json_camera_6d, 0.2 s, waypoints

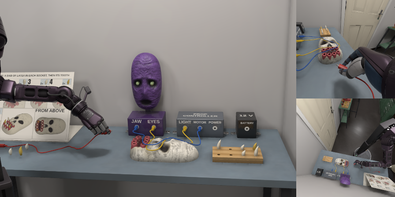R -155 122 1368, 47 70 55, 59 21 -78, 3, tips 13 27 104, 13 48 105, 6 37 56, -9 35 50, -18 34 45. Base. Camera 1390, -5 -96 -28
{"arm": {"position": [-0.155, 0.122, 1.368], "rotation": [0.654, -0.687, 0.316, 0.595, 0.209, -0.776], "gripper": 0.003, "thumb": [0.013, 0.027, 0.104], "index": [0.013, 0.048, 0.105], "middle": [0.006, 0.037, 0.056], "ring": [-0.009, 0.035, 0.050], "little": [-0.018, 0.034, 0.045]}, "base": [0.000, 0.000, 0.000]}

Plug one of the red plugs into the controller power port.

{"arm": {"position": [-0.158, 0.110, 1.348], "rotation": [0.516, -0.727, 0.453, 0.765, 0.153, -0.626], "gripper": 0.000, "thumb": [0.014, 0.032, 0.103], "index": [0.014, 0.044, 0.104], "middle": [0.006, 0.037, 0.057], "ring": [-0.009, 0.034, 0.051], "little": [-0.018, 0.034, 0.046]}, "base": [0.000, 0.000, 0.000]}
